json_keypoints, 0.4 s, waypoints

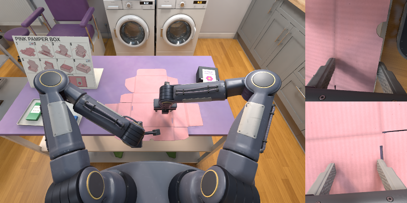R 460 -62 17, 28 0 -96, 0 -100 0, 70. L 319 68 6, 37 0 -93, -93 0 -37, 70. Base. Head 0 55. Camera 43 0 693, 57 0 -82, 0 -100 0
{"right": {"points": [426.4, -61.7, 132.1, 459.7, -17.0, 16.8, 460.0, -106.6, 16.9]}, "left": {"points": [274.3, 68.7, 117.9, 277.2, 68.0, -10.1, 360.4, 68.4, 23.0]}, "base": [0.0, 0.0, 0.000], "head": [-0.001, 0.960]}

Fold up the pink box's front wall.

{"right": {"points": [427.9, -61.8, 119.7, 461.1, -17.1, 4.3, 461.5, -106.9, 4.6]}, "left": {"points": [277.7, 68.5, 132.5, 280.9, 67.7, 4.5, 363.6, 68.0, 37.6]}, "head": [0.001, 0.958]}
